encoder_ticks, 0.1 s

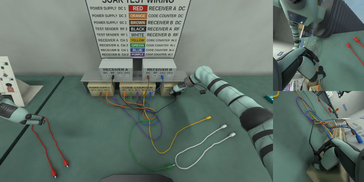R joints 60 46 -43 57 127 -87 -65, 594 -245 36, 17 2 -98, -9 100 0, 2, tips 16 28 91, 16 47 92, 6 38 53. L joints 49 121 -58 122 -43 68 38, 332 353 201, 33 -12 -94, 34 94 0, 8, tips 15 -25 90, 14 -55 92, 5 -36 62. Torso joints 230. Base. Head 0 39. Camera 148 1 554, 68 0 -73, 0 -100 0
2731,2574,1555,2695,3497,1063,1313,2,16,28,91,16,47,92,6,38,53,2608,3429,1390,3433,1553,2825,2479,8,15,-25,90,14,-55,92,5,-36,62,230,0,0,2048,2048,2492

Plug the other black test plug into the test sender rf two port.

2756,2545,1560,2618,3517,1024,1263,0,15,47,81,20,27,74,6,38,53,2608,3424,1393,3430,1550,2826,2483,9,14,-25,90,14,-54,92,5,-37,62,230,0,0,2048,2048,2492
